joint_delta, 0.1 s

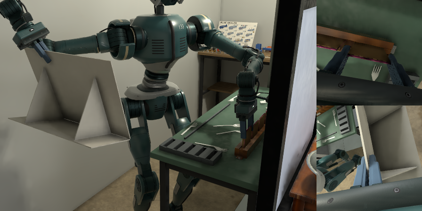R joints 118 107 -76 87 -64 115 -30, 259 -557 392, 37 46 -81, 48 -84 -26, 3. L joints 71 20 -79 71 66 -88 80, 557 109 88, 8 5 -100, 50 -87 -1, 72. Torso joints 408. Base. Camera 1429 -716 623, -84 42 -34, 45 89 -1

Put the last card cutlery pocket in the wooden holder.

R501501500500503499500497 L493498498494495508498495 B500500500
